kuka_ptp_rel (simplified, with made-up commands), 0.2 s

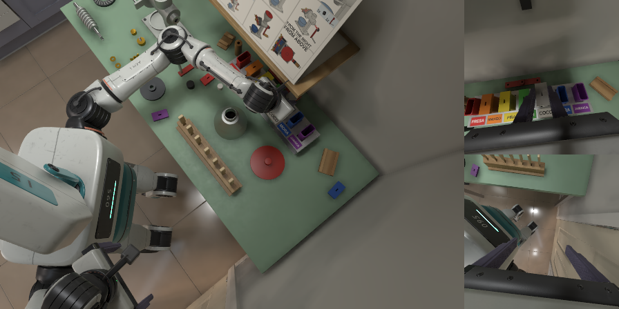R joints -10 141 64 107 154 -103 22, 250 -170 328, 0 0 -100, 64 -77 0, 128. L joints 99 44 -86 83 61 -94 77, 633 365 142, 43 38 -82, 66 -75 0, 31. Torso joints 291. Camera 474 -51 1063, -1 23 -97, 100 6 0

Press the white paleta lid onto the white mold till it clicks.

L: PTP_REL {A1 -0.25, A2 0.14, A3 -0.03, A4 0.34, A5 -0.13, A6 0.10, A7 0.27}
L: GRIP(22.3)
